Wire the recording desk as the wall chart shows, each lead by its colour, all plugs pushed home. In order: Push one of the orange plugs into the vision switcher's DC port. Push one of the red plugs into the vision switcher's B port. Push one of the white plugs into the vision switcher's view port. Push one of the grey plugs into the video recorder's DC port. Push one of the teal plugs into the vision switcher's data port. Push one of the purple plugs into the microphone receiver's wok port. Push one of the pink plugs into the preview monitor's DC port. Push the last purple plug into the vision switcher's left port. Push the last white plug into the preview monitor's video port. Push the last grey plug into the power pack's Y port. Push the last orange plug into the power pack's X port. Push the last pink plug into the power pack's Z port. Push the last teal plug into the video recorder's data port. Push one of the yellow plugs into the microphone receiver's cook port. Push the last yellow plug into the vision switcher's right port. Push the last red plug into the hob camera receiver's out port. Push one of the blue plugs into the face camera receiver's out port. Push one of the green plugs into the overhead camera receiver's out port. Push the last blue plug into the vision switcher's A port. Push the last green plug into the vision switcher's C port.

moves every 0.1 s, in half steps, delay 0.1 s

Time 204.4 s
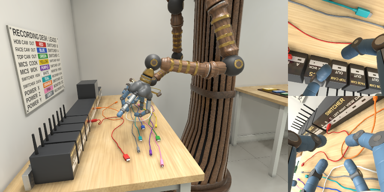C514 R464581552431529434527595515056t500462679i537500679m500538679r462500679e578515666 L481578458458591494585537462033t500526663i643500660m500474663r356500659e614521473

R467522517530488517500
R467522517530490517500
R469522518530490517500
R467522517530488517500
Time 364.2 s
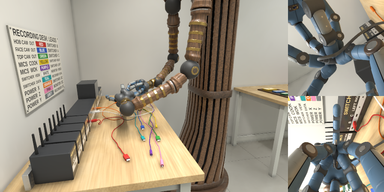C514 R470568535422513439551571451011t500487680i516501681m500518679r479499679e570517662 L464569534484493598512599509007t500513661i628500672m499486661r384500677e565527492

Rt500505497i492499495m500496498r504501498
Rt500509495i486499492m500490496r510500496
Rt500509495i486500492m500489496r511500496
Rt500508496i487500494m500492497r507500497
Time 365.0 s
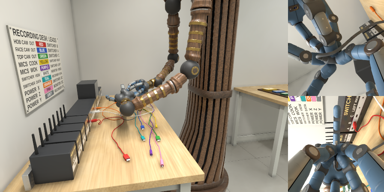C514 R470568536422513439550571450002t500492679i512500681m502513678r484498677e570517662 L464569534484493598513599509007t500512661i628500672m499486661r384500677e565527492

Rt500511494i482499489m498488493r511502494
Ri481499489
Rm498488493r511503494
hold
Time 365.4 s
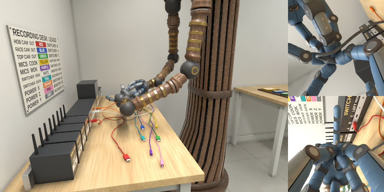C514 R470568536422513439550571450001t500492679i512500680m502513677r484497677e570517662 L464569534484493598513599509006t500512661i628500672m499486662r384500677e565527492

Lm501510493
Ri482500489
Rt500504496i489500492m498494496r506503496
Rt500489501i503499497m498504500r497503500
Rt500485501i512499499m498511502r491503502
Rt500485501i512500499m498513502r490503502
Rt500488500i511501500m498512502r490502502
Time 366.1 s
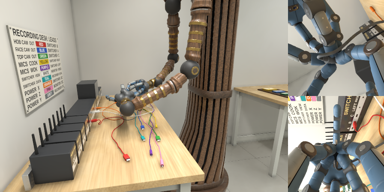C514 R470568535422513439551571451012t500485679i516499678m501516677r482499677e570517662 L464569534484493598513599509006t500512662i628500672m499487662r384500677e565527492

Rt500495500i508501501r495500501 Lt500496497m501508494r501500500
Rt500499500i503501501m500501501r499500501
Ri500500501
Rr502500500
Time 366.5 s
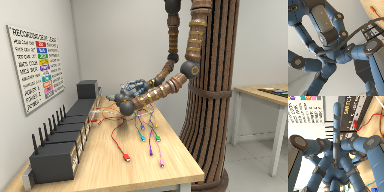C514 R470568535422513438551571451033t500474679i527500679m500526679r473500679e570517662 L464569534484493598512599509006t500513662i628500672m499487662r385500677e565527492

Rm500499500
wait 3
R504498501
R511498508
R518496513
R522496515
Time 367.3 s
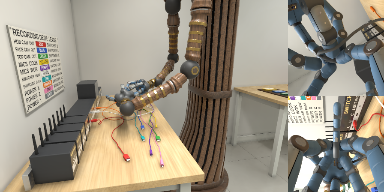C514 R471568535422513438551571451031t500475679i526500679m500525679r475500679e570517663 L464569534484493598512599509006t500513662i628500672m499487662r385500677e565527492

R524494516
R529494521500500498500
R535492523501500496500
R532492519
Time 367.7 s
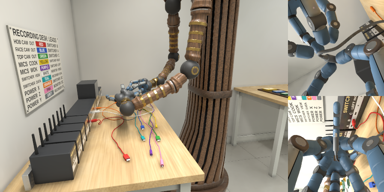C514 R476567539422514438552570451031t500475679i526500679m500525679r475500679e573514668 L464569534484493598512599509006t500513662i628500672m499487662r385500677e565527492

R523496511500500498500 Lm500507495
R512498504
hold
hold
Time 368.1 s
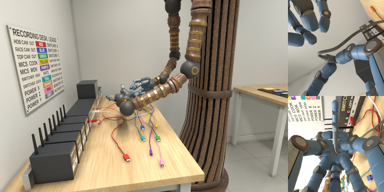C514 R481566542423516438553569451031t500475679i526500679m500525679r475500679e575512671 L464569534484493598512599509006t500513662i628500672m499487662r385500677e565527492

R491500491
R483500481500502502500
R476502474499502504500
R472502470501502504500
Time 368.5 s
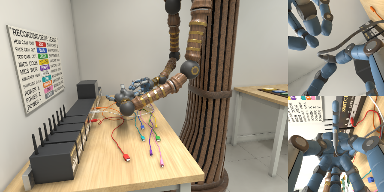C514 R478566540422515439552570451031t500475679i526500679m500525679r475500679e575513669 L464569534484493598512599509006t500513662i628500672m499487662r385500677e565527492

R474502474
R477502480500502500500
R480504485
R482502485 Lt500495496
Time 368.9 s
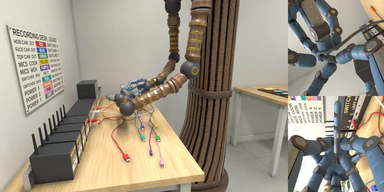C514 R472567535421514440550571450031t500475679i526500679m500525679r475500679e573517662 L464569534484493598513599509006t500513662i628500672m499487662r385500677e565527492

R489500490
Lt500494496m501509494r499500500
Ri498501499
Rt500503500i495501499m500497500r503500500
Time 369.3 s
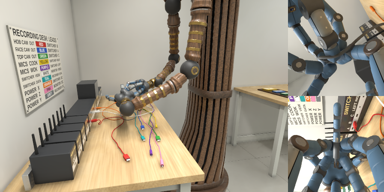C514 R469568533421514440550571450030t500475679i527499680m500525679r475500679e572518659 L464569534484493598512599509006t500513662i628500672m499487662r384500677e565527492

Rt500505500i493501499m500494500r506500500
Rt500505500
Rt500506500i493501499m500494500r506500500
Rt500506499i492501498m500499499r503500499
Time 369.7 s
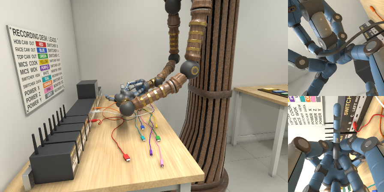C514 R469568533421514441550571450024t500478680i525499680m500521680r479500680e572518659 L464569534484493598512599509006t500512662i628500672m498487662r384500677e565527492

Rt500507499i491501498r501500499
Rt500508499i490500498
Rt500508498
Rt500509498i489500497
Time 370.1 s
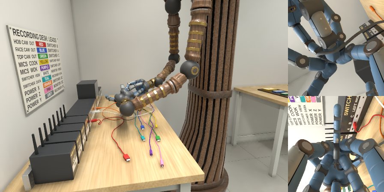C514 R469567534421514441550571450021t500482681i522500682m500522680r480500679e572518660 L464569533484493598513599509006t500513662i628500672m498487662r384500677e565527492

Rt500510498i488500497
Ri488500497
Rt500511497i487500496
Rt500512497i486500496
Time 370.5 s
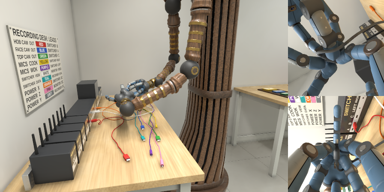C514 R469567534420514441550571450019t500485682i520500683m500523680r480500679e572518660 L464569533483493598512599509006t500513662i628500672m498487662r384500677e565527492

Rt500510497i484500497
Rt500507496i484500497 L502498510500502500500
Rt500510495i484500495m500496498r502500499
Rt500514493i482500489m500491496r508500496
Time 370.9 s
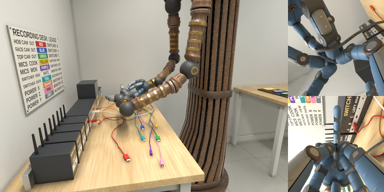C514 R469568534420514441550571450017t500486683i516500686m500522680r480500679e572518660 L464569533484493598513599509006t500512662i628500672m498486662r384500677e564527492

Rt500515493i482500488m500490495r509500495 Lm503509495
Rr509500496
Rm499492496
hold
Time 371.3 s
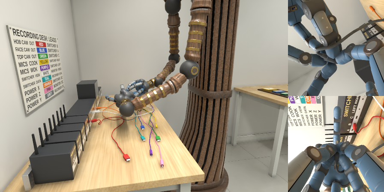C514 R469568535420514441549571449011t500490682i513500682m501520679r483498677e572518660 L464569533484493598513599509006t500513662i628500672m498487662r384500677e564527492

Ri485501492
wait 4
Rt500506497i492500496m500496498r502501499
Rt500501500i499500500m500499500r501500500
Rt500499500i501500500m500501500r499500500
Rt500499500i501501500m499502500r498500500 L504498513
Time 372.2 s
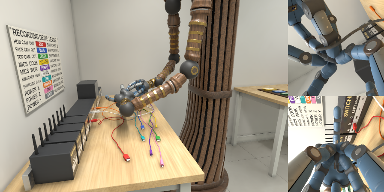C514 R469568534420514441549571449012t500489682i514499683m502520679r484498678e572518660 L464569533484493598513599509007t500513662i628500672m498487662r384500677e564527492

Rt500499499i502501499m499503500r497501500
Rt500498499i502502499m499504500r496501500
Rt500489498i510502497m499509500r490502500 Lm504508495
Rt500483497i515503496m499513500r485502501 Lt500493495
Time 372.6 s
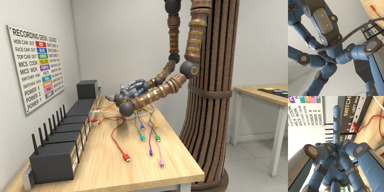C514 R469568534420514441550571449018t500486682i516497682m501523679r481498678e572518660 L464569533484493598513599509006t500513662i628500672m498487661r384500677e564527492

Rt500480498i514504495r489501501
Rt500488497i509504497r495501502
Rt500499498i504503498m499503501r500500501 Lm501509494
Rt500507500i498501501m499500501r503500500
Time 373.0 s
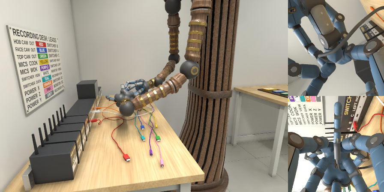C514 R469567533421514440550570450048t500466678i531501677m500534678r468500679e572518659 L464569534484493599513599509007t500512662i628500672m501486662r384500677e564527492

Rt500507501i495499502m499497501r504500499
Rt500505501i494498502m500495501r505500500
Rt500504500i494499501m500494501r504500500
Rt500504500i494499500m500493501
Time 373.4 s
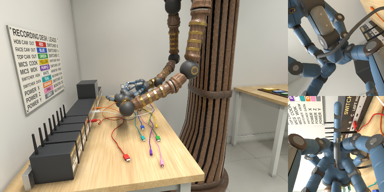C514 R469567533421514440550571450039t500472679i530501679m500531679r472500679e572518659 L464569534484493599513599509006t500512662i628500672m500486662r384500677e564527492

R508498501t500504499i494499499m500495500
R517496509t500505499i494499499m500498499
R524496514i494499498
R526494518t500502499
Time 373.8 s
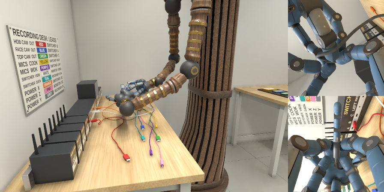C514 R471567534421514440550571450030t500475679i525499680m500524679r474500679e572518661 L464569534484493599513599509006t500512662i628500672m500486663r384500677e565527492

R529494524500498500500t500499500i501501500
R534494529500496498500t500498500i503501500
R534496529498496498500
R525496522498498498500t500499500
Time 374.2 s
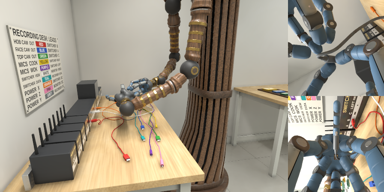C514 R477566539422515439552570451029t500476679i523500679m500525679r474500679e575514667 L464569534484493599513599509006t500512662i628500672m500486663r384500677e565527492

R516496513 Lt500494496m500510494
hold
hold
hold
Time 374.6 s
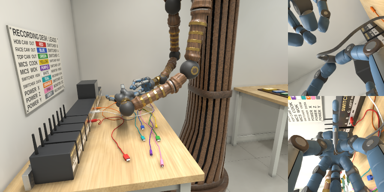C514 R481566542423515438553569451030t500475679i525500679m500525679r474500679e575512671 L464569535484493599513599509006t500512662i628500672m500486663r384500677e565527492

hold
R502500500 L504500486
L504498470
L497492455500500498500
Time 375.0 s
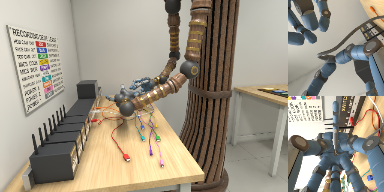C514 R481566542423515438553569451030t500475679i525500679m500525679r474500679e575512671 L464569532484493598513599509006t500512662i628500672m500487663r384500677e564527492

L481484449499502496500
L454464453495502491500
L431444459494504489500
L424432464490506488500m499509492
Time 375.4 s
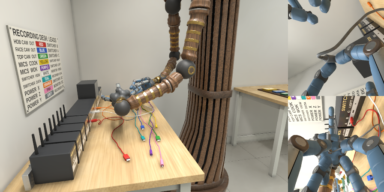C514 R481566542423515438553569451030t500475679i525500679m500525679r474500679e575512671 L457563522484496599518598507006t500512662i628500672m500487663r384500677e558526490

L428428465484504485500
L444432465476504486500
L463442466470504487500
L480458469466502487500
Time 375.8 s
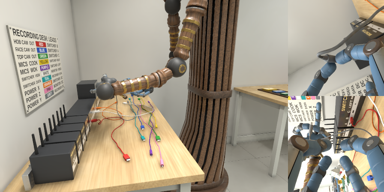C514 R480566542423515438553569451030t500475679i525500679m500525679r474500679e575512671 L443550514488512599528596492006t500512663i628500672m500487662r384500677e546523488

L494474473466500487500
L504488476466498485500
L507496477466496485500
L511502477468496485500
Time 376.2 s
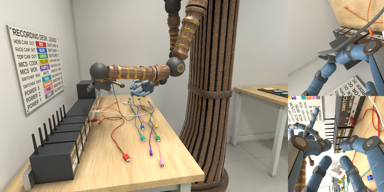C514 R481566542423515438553569451030t500475679i525500679m500525679r474500679e575512671 L442546508491539592539586468006t500512663i628500672m500487662r384500677e543522487

L513506480468494485500
L515512482468492483500
L516516484468490483500
L516520486468488483500
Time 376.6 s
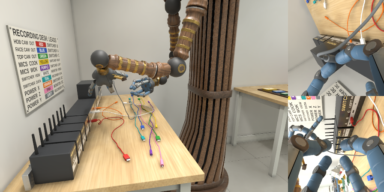C514 R480566542423515438553569451030t500475679i525500679m500525679r474500679e575512671 L444549503492561579551571451006t500512663i628500672m500487662r384500677e545523487

L514522488470486483500
L513526492470486481500
L513532494470484481500
L512536498472484484500
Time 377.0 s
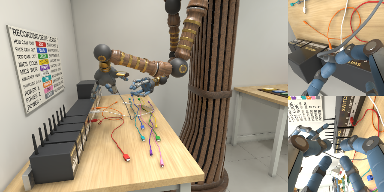C514 R481566542423515438553569451030t500475679i525500679m500525679r474500679e575512671 L447555500494578562565551444006t500512663i628500672m500487662r384500677e548524489

L512540502472482484500
L511544506470482485500
L511550510470482485500
L512556514472480488500
